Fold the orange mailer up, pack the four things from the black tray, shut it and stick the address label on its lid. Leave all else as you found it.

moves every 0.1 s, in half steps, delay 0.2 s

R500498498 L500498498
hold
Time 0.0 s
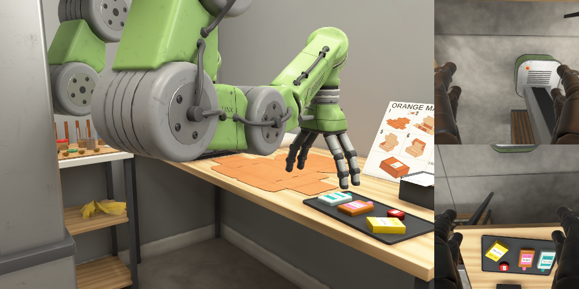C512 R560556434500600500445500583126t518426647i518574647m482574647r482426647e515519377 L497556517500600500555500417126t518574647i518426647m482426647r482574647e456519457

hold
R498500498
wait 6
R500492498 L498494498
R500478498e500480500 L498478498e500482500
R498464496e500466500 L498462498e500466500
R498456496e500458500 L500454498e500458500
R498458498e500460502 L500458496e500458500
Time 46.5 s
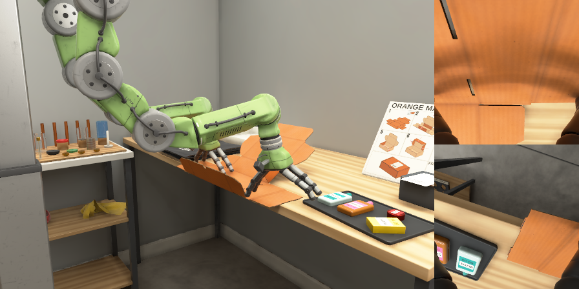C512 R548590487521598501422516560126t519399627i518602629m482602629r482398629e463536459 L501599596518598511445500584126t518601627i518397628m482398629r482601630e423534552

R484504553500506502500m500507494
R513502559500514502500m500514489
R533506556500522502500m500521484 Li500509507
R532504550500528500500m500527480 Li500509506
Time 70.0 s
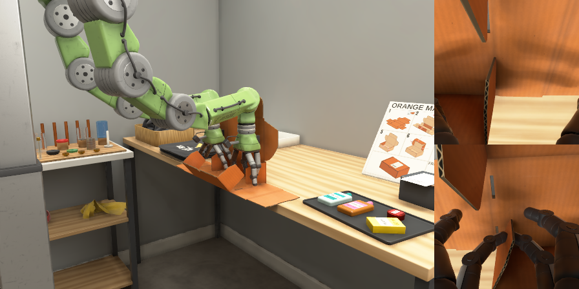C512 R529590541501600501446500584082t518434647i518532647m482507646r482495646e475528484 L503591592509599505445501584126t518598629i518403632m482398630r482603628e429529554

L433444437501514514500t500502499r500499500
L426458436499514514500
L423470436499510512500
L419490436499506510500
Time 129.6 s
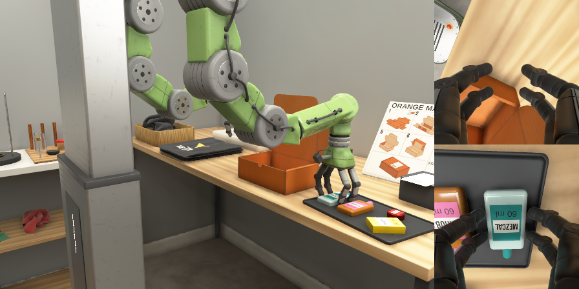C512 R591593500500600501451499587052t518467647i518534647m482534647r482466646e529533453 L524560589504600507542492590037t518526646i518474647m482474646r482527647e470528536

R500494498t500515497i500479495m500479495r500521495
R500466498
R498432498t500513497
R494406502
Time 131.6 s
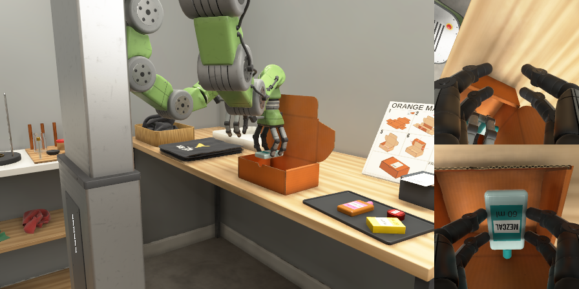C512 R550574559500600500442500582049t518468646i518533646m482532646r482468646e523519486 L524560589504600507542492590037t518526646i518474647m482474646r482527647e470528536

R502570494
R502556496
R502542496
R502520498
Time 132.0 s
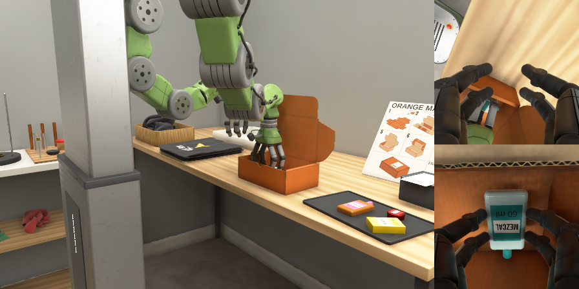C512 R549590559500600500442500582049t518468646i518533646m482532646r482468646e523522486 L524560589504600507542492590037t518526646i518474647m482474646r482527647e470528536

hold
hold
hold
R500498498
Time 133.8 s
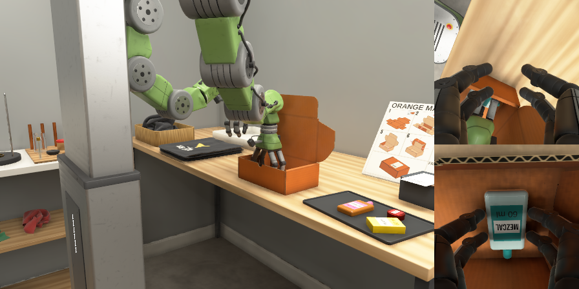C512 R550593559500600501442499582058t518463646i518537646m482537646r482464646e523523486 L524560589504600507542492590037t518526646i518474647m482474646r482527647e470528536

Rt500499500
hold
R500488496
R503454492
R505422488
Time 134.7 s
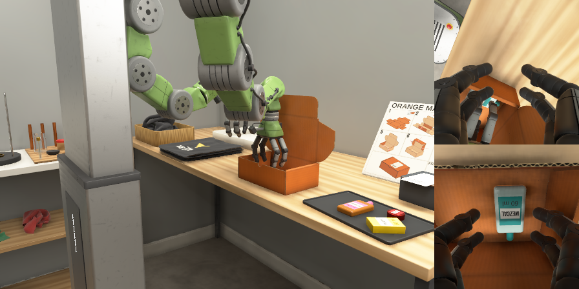C512 R551579558500600502442499582068t518458646i518542646m482542646r482458646e523522485 L524560589504600507542492590037t518526646i518474647m482474646r482527647e470528536

R557474407498502500500
R564492396498504500500
R567498392498504500500
R565500392498504500500
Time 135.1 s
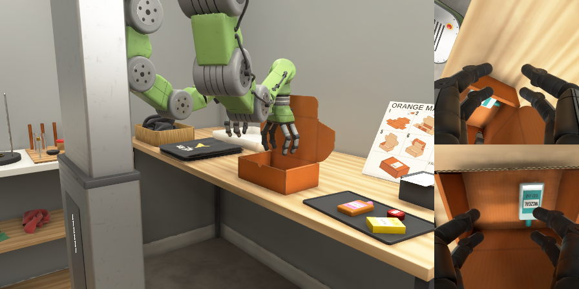C512 R559567544500600502443499582068t518458646i518542646m482542646r482458646e525523476 L524560589504600507542492590037t518526646i518474647m482474646r482527647e470528536

R565500392498504500500
R566502394498504500500
R568506394496504500500
R568512396496504500500
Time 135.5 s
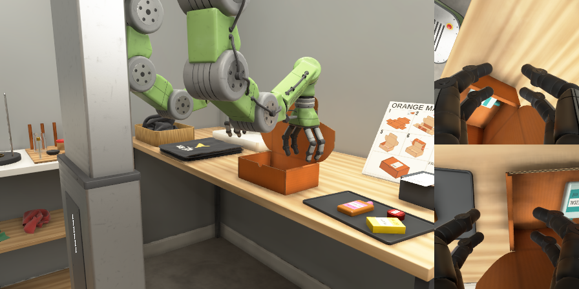C512 R573567521500600502446498584068t518458646i518542646m482542646r482458646e527526462 L524560589504600507542492590037t518526646i518474647m482474646r482527647e470528536

R568518396498506500500
R570522398498506498500
R570522400498506498500
R559520411
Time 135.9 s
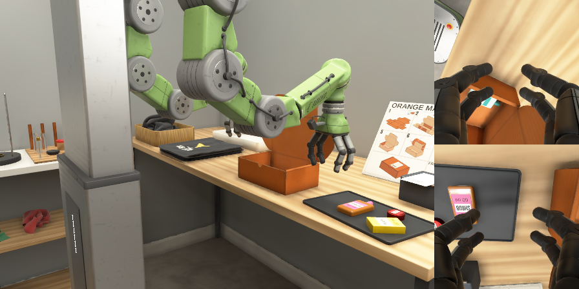C512 R588570499499600502449498586068t518458646i518542646m482542646r482458646e529528453 L524560589504600507542492590037t518526646i518474647m482474646r482527647e470528536

R532510449500504498500
R509502483
R498498498498500498500
hold
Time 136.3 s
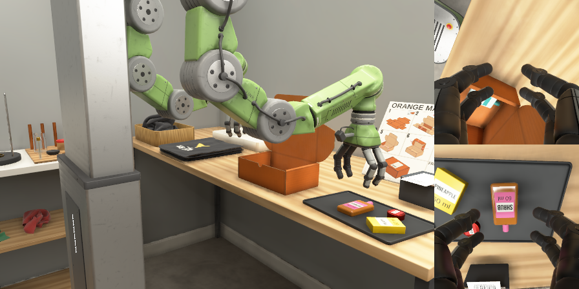C512 R600574482499600502451498587068t518458646i518542646m482542646r482458646e533529448 L524560589504600507542492590037t518526646i518474647m482474646r482527647e470528536

hold
R498534500
R498566498500498500500
R498570498
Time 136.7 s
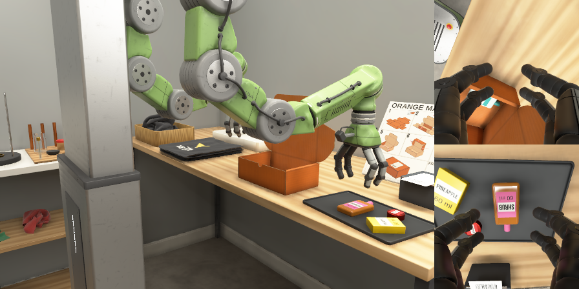C512 R600574482500600501451499587068t518458646i518542646m482542646r482458646e533529448 L524560589504600507542492590037t518526646i518474647m482474646r482527647e470528536

R498560498502498500500
R496550500
R496542500
R498524498
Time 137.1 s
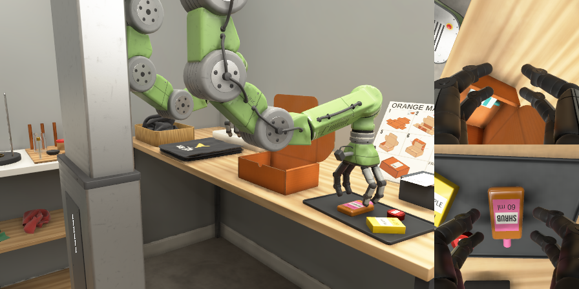C512 R600588482499600501450499587068t518458646i518542646m482542646r482458646e531533447 L524560589504600507542492590037t518526646i518474647m482474646r482527647e470528536

R498506498
hold
hold
Rt500503500i500497500m500497500r500503500
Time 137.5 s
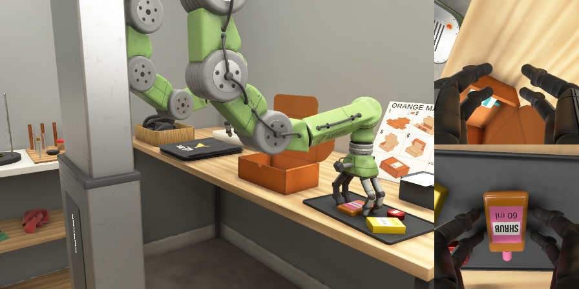C512 R600594482499600501450499587068t518458646i518542646m482542646r482458646e531535447 L524560589504600507542492590037t518526646i518474647m482474646r482527647e470528536

Rt500508500i500491500m500492500r500508500
Rt500512500i500488500m500488500r500512500
Rt500511500i500488500m500488500r500512500
Rt500503499i500495499m500495499r500505499
Rt500507498i500488497m500488497r500511497
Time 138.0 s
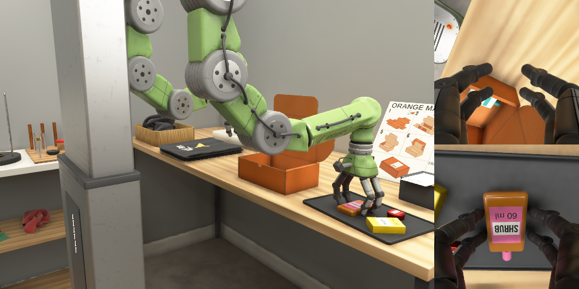C512 R600594482500600501450499587054t518465647i518535646m482535647r482465646e530535447 L524560589504600507542492590037t518526646i518474647m482474646r482527647e470528536

Rt500513497i500480495m500481495r500519495
Rt500514497m500481495r500520495
R500494500
R500466500
R498432500
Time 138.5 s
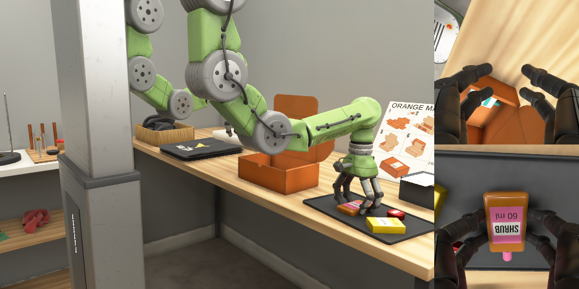C512 R600594482500600501450499587049t518468646i518532646m482532646r482468646e530535447 L524560589504600507542492590037t518526646i518474647m482474646r482527647e470528536

R494408502
R487400513498498500500
R467422543498496500500e499464518 Le502502502
R448452573500494502500
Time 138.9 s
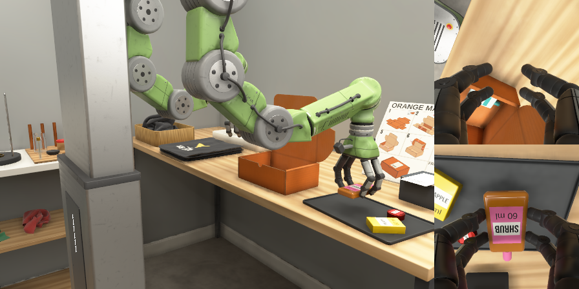C512 R599579482500600501450499587049t518468646i518532646m482532646r482468646e531532447 L524560589504600507542492590037t518526646i518474647m482474646r482527647e470528536

R437472587500494502500
R435480592500494500500
R435486594500494500500
R435490594500494502500
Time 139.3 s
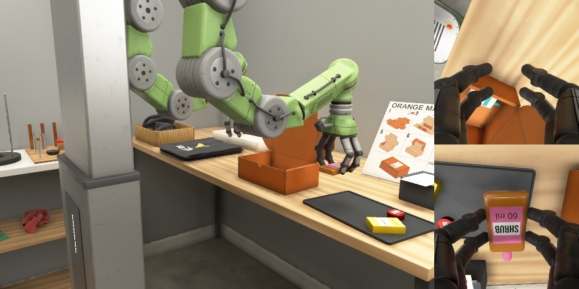C512 R588569498500600501446500584049t518468646i518532646m482532646r482468646e529527452 L524560589504600507542492590037t518526646i518474647m482474646r482527647e470528536

R439494593
R442496595
R442498597502498500500
R442502595
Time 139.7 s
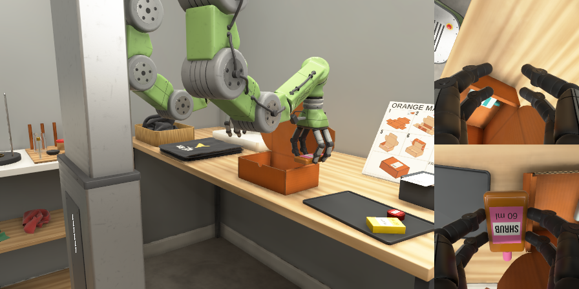C512 R575567519500600500444500583049t518468646i518532646m482532646r482468646e527526461 L524560589504600507542492590037t518526646i518474647m482474646r482527647e470528536

R448518580
R461540561504498502500
R479562534
R493576509
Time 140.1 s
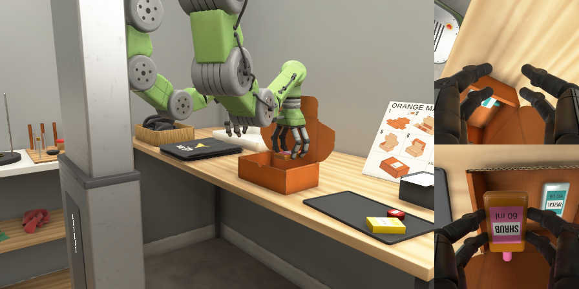C512 R563571539500600499443500582049t518468646i518532646m482532646r482468646e526524473 L524560589504600507542492590037t518526646i518474647m482474646r482527647e470528536

R500576496
R502568496
R502554496
R502540496
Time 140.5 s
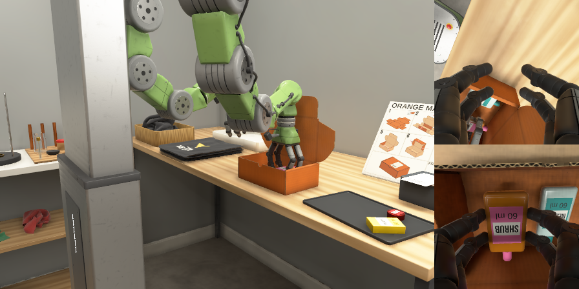C512 R561587542499600500442499582049t518468646i518532646m482532646r482468646e525528474 L524560589504600507542492590037t518526646i518474647m482474646r482527647e470528536

R502522496
hold
hold
hold
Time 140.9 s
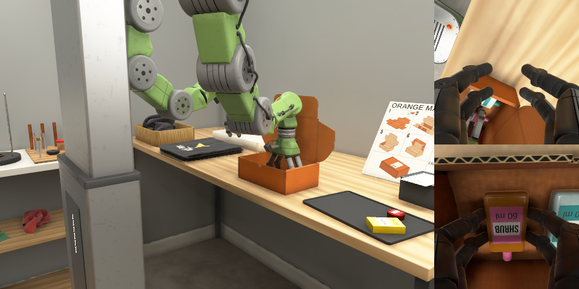C512 R561594542499600501442499582049t518468646i518532646m482532646r482468646e525530474 L524560589504600507542492590037t518526646i518474647m482474646r482527647e470528536

R500498498
hold
R502498498
hold
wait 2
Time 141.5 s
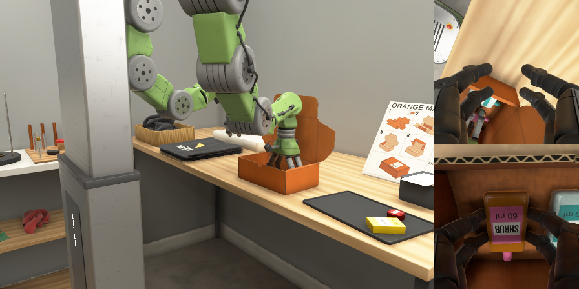C512 R562594542499600501442499582049t518468646i518532646m482532646r482468646e525530473 L524560589504600507542492590037t518526646i518474647m482474646r482527647e470528536

Rt500507498i500490498m500491498r500510498
Rt500501500i500499500m500499500r500501500
Rt500499500i500501500m500501500r500499500
Rt500498500i500501500m500501500r500498500
Rt500498500i500502500m500502500r500498500
Rt500497500i500502500m500502500r500498500
Ri500503500m500503500r500498500
Rt500498500i500502500m500502500r500498500
R498478500
R496442502
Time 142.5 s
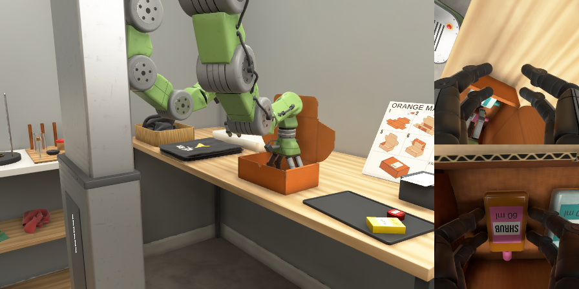C512 R562594542499600501442499582057t518463646i518537646m482536646r482464646e525530473 L524560589504600507542492590037t518526646i518474647m482474646r482527647e470528536

R494416504
R492408505
R503414490498500500500
R521426466
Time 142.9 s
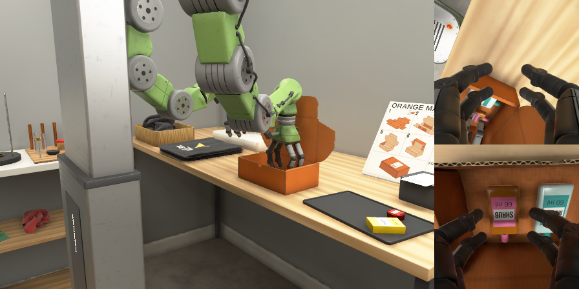C512 R561581543500600502443498582059t518463646i518537646m482537646r482463646e525528474 L524560589504600507542492590037t518526646i518474647m482474646r482527647e470528536

R541452438
R557478417
R566494404
R568500400
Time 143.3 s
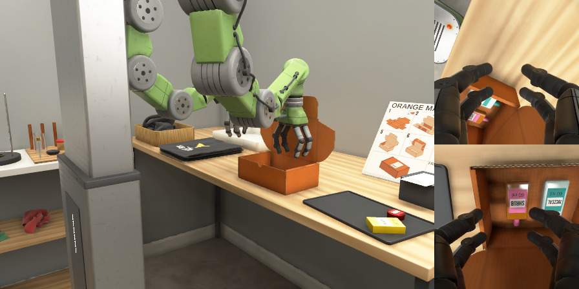C512 R567567534500600502442499582059t518463646i518537646m482537646r482463646e527525472 L524560589504600507542492590037t518526646i518474647m482474646r482527647e470528536

R568502404
R569504406498502500500
R573508410
R575512412
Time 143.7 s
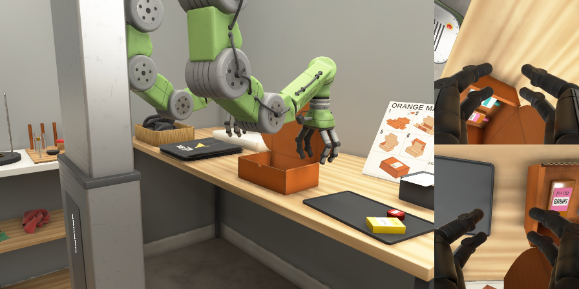C512 R582568514499600502443498582059t518463646i518537646m482537646r482463646e530526461 L524560589504600507542492590037t518526646i518474647m482474646r482527647e470528536

R577512413
R579512415
R577512415
R577512415
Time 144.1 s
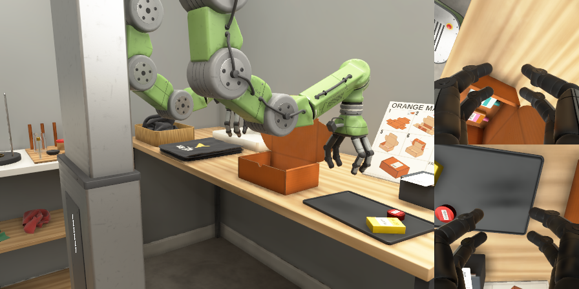C512 R599570495499600502443498582059t518463646i518537646m482537646r482463646e535526455 L524560589504600507542492590037t518526646i518474647m482474646r482527647e470528536

R577510415
R577510415
R557508433
R525504468
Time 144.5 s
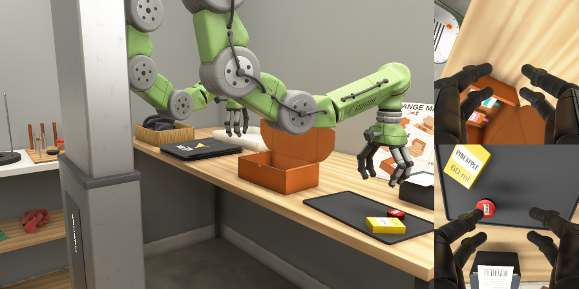C512 R617573476499600501443498582059t518463646i518537646m482537646r482463646e545525450 L524560589504600507542492590037t518526646i518474647m482474646r482527647e470528536

hold
hold
hold
hold
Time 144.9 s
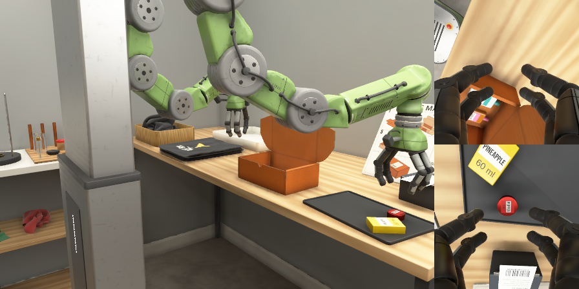C512 R622574470499600501443498582059t518463646i518537646m482537646r482463646e550523447 L524560589504600507542492590037t518526646i518474647m482474646r482527647e470528536

hold
R498498500
hold
hold
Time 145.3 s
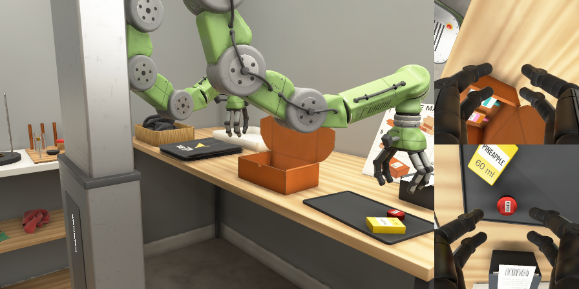C512 R622574470499600501443499582059t518463646i518537646m482537646r482463646e549523447 L524560589504600507542492590037t518526646i518474647m482474646r482527647e470528536

R498532500t500503500i500498500m500498500r500502500
R496564502t500505500i500495500m500495500r500505500
R496570500t500505500
R498562500t500505500i500495500m500495500r500504500
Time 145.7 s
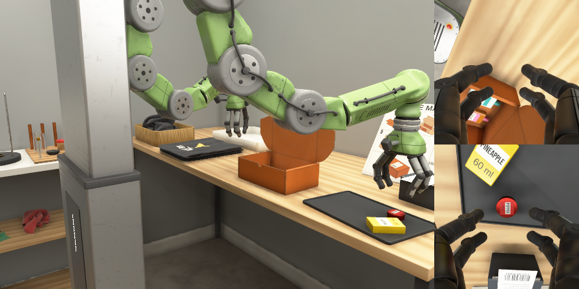C512 R622579470499600501443499582057t518464646i518536646m482536646r482464646e549524447 L524560589504600507542492590037t518526646i518474647m482474646r482527647e470528536

R498552500t500501500i500498500m500498500
R496542500t500506499i500492499m500492499r500509499
R496524498t500501500i500499500m500499500r500501500
Rt500506499i500492499m500492499r500507499
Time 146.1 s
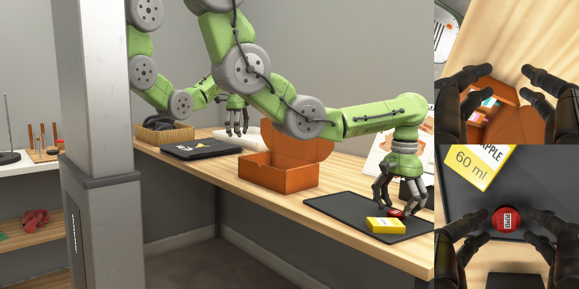C512 R622592471499600501443499582047t518469646i518532646m482531646r482468646e549527447 L524560589504600507542492590037t518526646i518474647m482474646r482527647e470528536

Rt500499501i500501501m500502501r500498501
Ri500502501
Rt500501501i500499501m500499501r500501501
Rt500508500i500492500m500491500r500508500
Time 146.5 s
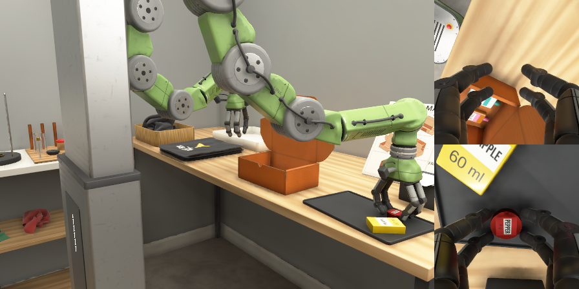C512 R622594470499600501443499582039t518472646i518527646m482527646r482472646e548528447 L524560589504600507542492590037t518526646i518474647m482474646r482527647e470528536

Rt500513500i500488500m500488500r500512500
Rt500506500i500495500m500495500r500506500
Rt500504498i500493498m500494498r500506498
Rt500509495i500486494m500486494r500512495
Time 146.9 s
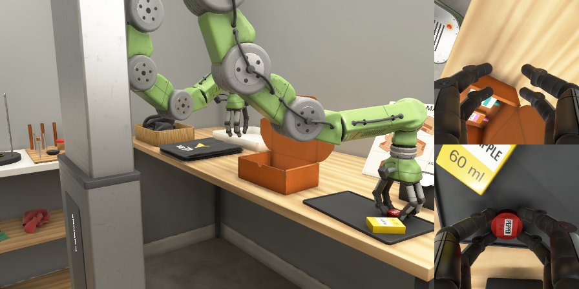C512 R622594470499600501443499582026t518479647i518521647m482521647r482479647e548528447 L524560589504600507542492590037t518526646i518474647m482474646r482527647e470528536

R500492500t500514494i500480492m500480492r500518493
R500462500t500510496i500485494m500485494r500514494
R496428500t499507498i500489496m500490497r500511496
R489404507i500488496m500489497r500512496
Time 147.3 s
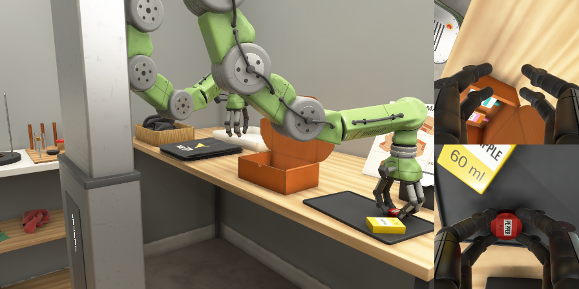C512 R622592471499600501443499582022t519481645i518519646m482518645r482481646e548528447 L524560589504600507542492590037t518526646i518474647m482474646r482527647e470528536

R478398520t499509497i500486495m500487496r500514495
R452426548t499511496i500484494m500485494r500516494
R428462572i500483494m500484494r500517494
R415482585
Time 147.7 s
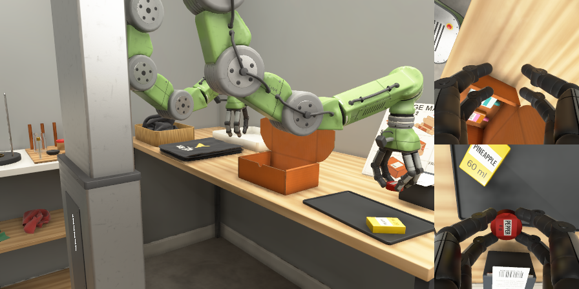C512 R619573474501600501443499582022t519481646i518519646m482519646r482481646e547525448 L524560589504600507542492590037t518526646i518474647m482474646r482527647e470528536

R411488590
R411490588
R413490587
R415492587
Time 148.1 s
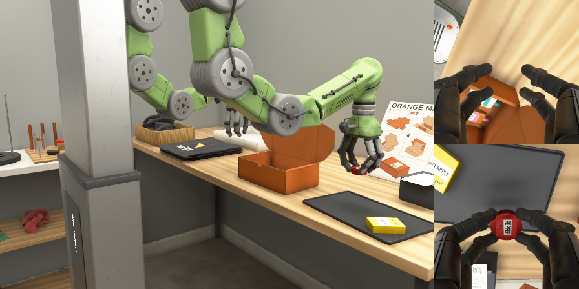C512 R601569492500600501443500582022t519481646i518519646m482518645r482481646e538526453 L524560589504600507542492590037t518526646i518474647m482474646r482527647e470528536

R417492589
R419494595
R426498596t499510496i500486494m500486495r500515494
R426500598t499511496i500484493m500485494r500517493
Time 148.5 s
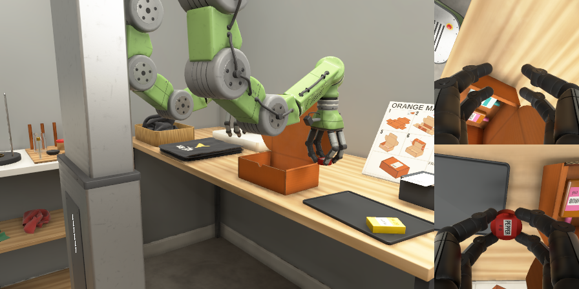C512 R583567512500600500443500582022t519481646i518519646m482518645r482481646e531527459 L524560589504600507542492590037t518526646i518474647m482474646r482527647e470528536

R428498598502498500500
R428498596
R428498596
R430500598
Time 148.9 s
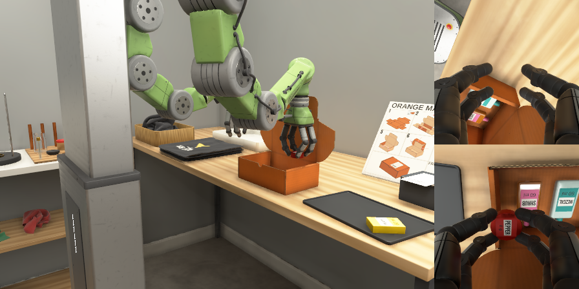C512 R567567534500600500443500582022t519481646i518519646m482518645r482481646e528526470 L524560589504600507542492590037t518526646i518474647m482474646r482527647e470528536

R433506592
R447532569
R467560543
R485576517
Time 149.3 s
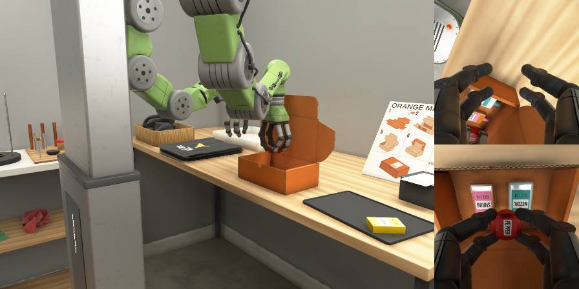C512 R553569555500600500443500582022t519481646i518519646m482518645r482481646e524522483 L524560589504600507542492590037t518526646i518474647m482474646r482527647e470528536

R496574502
R502562496
R502544496
R502524496
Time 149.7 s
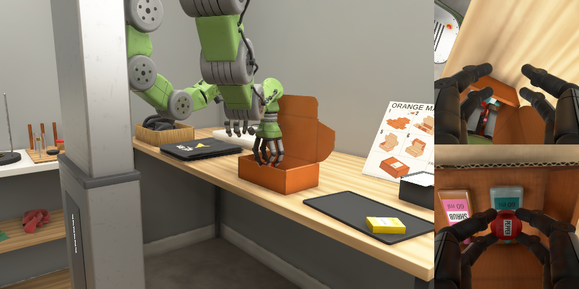C512 R550585559500600500443500582022t519481646i518519646m482518645r482481646e523523487 L524560589504600507542492590037t518526646i518474647m482474646r482527647e470528536

Rt499509497i501487495m501488496r501514495
Rt499507498i501490497m501491497r501511496
Ri501490496m501491497r501511496
Ri501489496m501490497r501511496
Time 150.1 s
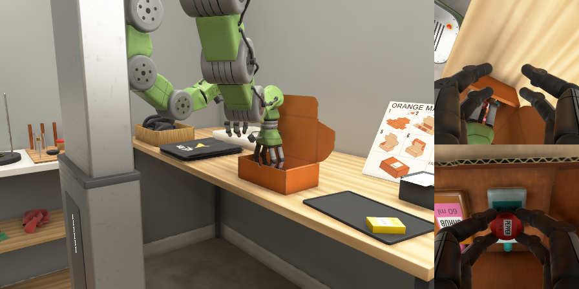C512 R550589559500600501443499582022t519481646i518519646m482519645r482481646e523523486 L524560589504600507542492590037t518526646i518474647m482474646r482527647e470528536

Ri501489496m501490497r501511496
R500500496
R500500494
hold
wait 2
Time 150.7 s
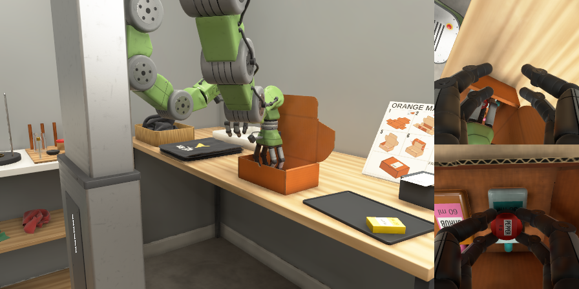C512 R550590559500600501443499582023t519481646i518519646m482519645r482481646e523524486 L524560589504600507542492590037t518526646i518474647m482474646r482527647e470528536

Rt500504499i500494498m500495499r500506498
Rt500499500i500499500m500499500r500501500
Ri500501500m500501500r500499500
Rt500498500i500502500m500502500r500499500
Rt500498500i500502500m500502500r500498500
Rt500497500i500502500m500503500r500498500
